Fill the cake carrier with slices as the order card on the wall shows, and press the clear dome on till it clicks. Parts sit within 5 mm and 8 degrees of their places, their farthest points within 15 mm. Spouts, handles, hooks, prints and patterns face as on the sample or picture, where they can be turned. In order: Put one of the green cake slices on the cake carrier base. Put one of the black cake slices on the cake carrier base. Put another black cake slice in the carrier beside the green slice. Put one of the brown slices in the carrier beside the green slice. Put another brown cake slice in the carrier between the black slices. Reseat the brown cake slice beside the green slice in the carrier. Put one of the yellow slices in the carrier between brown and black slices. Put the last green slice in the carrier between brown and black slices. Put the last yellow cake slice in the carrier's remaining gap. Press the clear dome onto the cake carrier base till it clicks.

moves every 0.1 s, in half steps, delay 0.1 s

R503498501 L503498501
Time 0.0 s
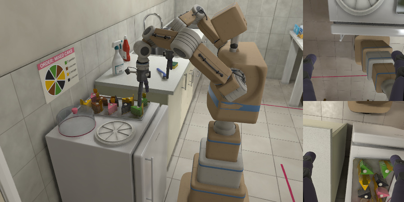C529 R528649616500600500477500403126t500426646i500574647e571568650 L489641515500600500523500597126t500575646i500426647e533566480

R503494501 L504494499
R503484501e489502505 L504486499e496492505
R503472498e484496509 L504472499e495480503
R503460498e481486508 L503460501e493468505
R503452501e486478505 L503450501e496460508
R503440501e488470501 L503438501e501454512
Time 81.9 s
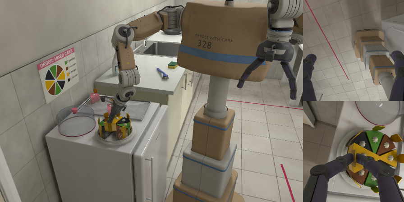C529 R446671511456586526511476597000t500493645i500507646e469572526 L584583415500600500415500553126t500575646i500426647e631512443

R503550501t500507497i500487493
R503560501
R501552502
R502534503e519540499
R502516503
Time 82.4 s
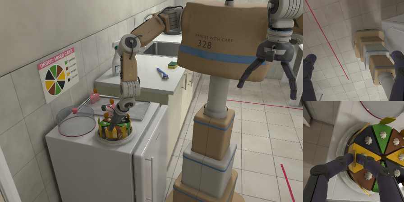C529 R446684511456585530514473595000t500493645i500507646e476583523 L584583415500600500415500553126t500575646i500426647e631512443

R501510504
R501504502
R504502502
hold
hold
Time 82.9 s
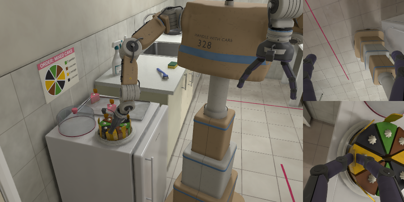C529 R446687511456585529514474596000t500493645i500507646e476585524 L584583415500600500415500553126t500575646i500426647e631512443

hold
R502490503
R502482503
R502478503
R502480503
hold
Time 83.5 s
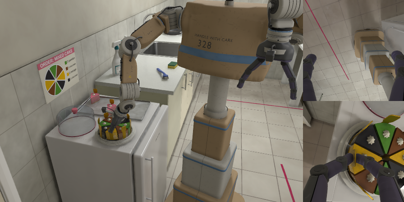C529 R446684511456585529513474596000t500493645i500507646e475583524 L584583415500600500415500553126t500575646i500426647e631512443

hold
hold
R499502503497500502500
R498510504494498502500
R499512506
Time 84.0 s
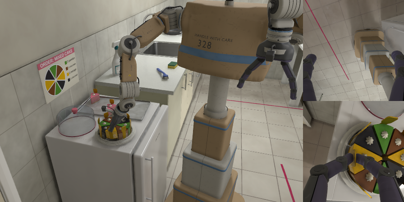C529 R446684511456585529514475596000t500493645i500507646e474583524 L584583415500600500415500553126t500575646i500426647e631512443

R501510504
R501506502498500501500
hold
hold
R502498503
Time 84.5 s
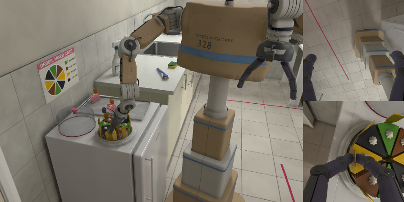C529 R445687511455585526513477596000t500493645i500507646e474584525 L584583415500600500415500553126t500575646i500426647e631512443

hold
hold
Rt500505498i500491496
Rt500502499i500497499
R501486502t500499500i500501500
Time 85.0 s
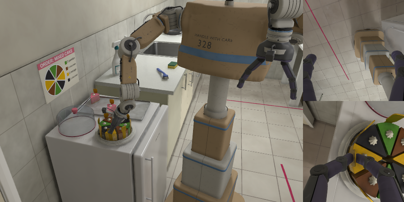C529 R445687511455585526513477597000t500493645i500507646e474584525 L584583415500600500415500553126t500575646i500426647e631512443

R501472502
R496456508t500497500i500502500
R486448515497500499500t500496500i500504500
R459450536494500499500t500483500i500516500
R434458556492498498500t500478500i500522500
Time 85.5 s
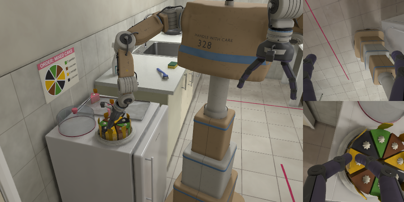C529 R441677514455586524513479597012t500485646i500514646e467576531 L584583415500600500415500553126t500575646i500426647e631512443

R415466571491496497500t500482500e435470603
R406470578488496496500e441474622
R401478581488498496500e456478618
R402486580488498496500e472488610
R402490580486496497500
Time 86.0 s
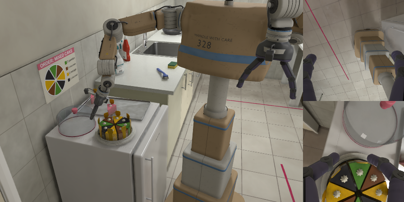C529 R417672532458589515510488599048t500467646i500532646e453569559 L584583415500600500415500553126t500575646i500426647e631512443

R401492581486496497500
R404494579487496499500
R408496574489496498500
R427496560490496500500
R449494543493496500500
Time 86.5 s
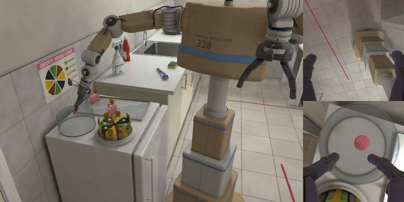C529 R393671551460591504507498600048t500467646i500532646e452569576 L584583415500600500415500553126t500575646i500426647e631512443

R478494520
hold
R504496502
hold
hold
hold
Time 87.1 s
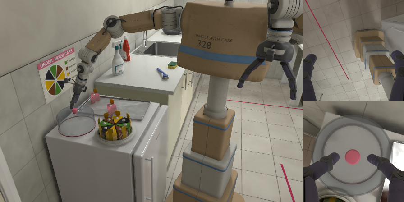C529 R389671554459591502506500600048t500467646i500532646e452570577 L584583415500600500415500553126t500575646i500426647e631512443

R504496499
R506496498
hold
R506496501
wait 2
R503508501
R503522501
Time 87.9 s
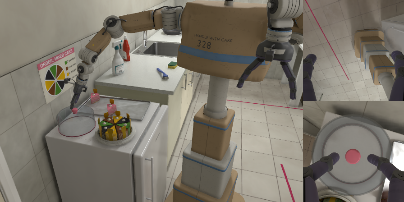C529 R390671553459591502506500600048t500467646i500532646e453570576 L584583415500600500415500553126t500575646i500426647e631512443

R504530499
R504532499t500505500i500495500
R504524499498500501500
R503514501
R503504501t500504500i500495500
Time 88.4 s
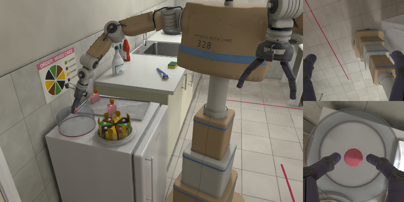C529 R389679553459591502506500600040t500472646i500528646e454576572 L584583415500600500415500553126t500575646i500426647e631512443

Rt500504500i500495500
Rt500504500
Rt500504500i500496500
Rt500504500i500496500
Rt500500501i500499500
Rt500509497i500486495
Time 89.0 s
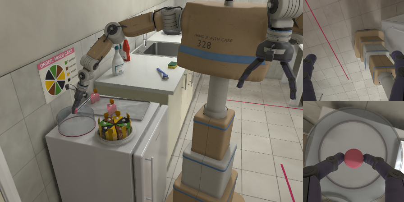C529 R389680553459591502506500600030t500477646i500523647e454577572 L584583415500600500415500553126t500575646i500426647e631512443

Rt500519492i500472488
Rt500525488i500464482
hold
Rt500524489i500464482
hold
hold
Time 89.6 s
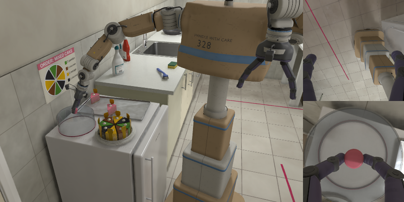C529 R389680553459591502506500600025t500479645i500521646e454577572 L584583415500600500415500553126t500575646i500426647e631512443

R506470501
R507442500
R516412499500498500500
R525398495500496500500
R544394489500494500500
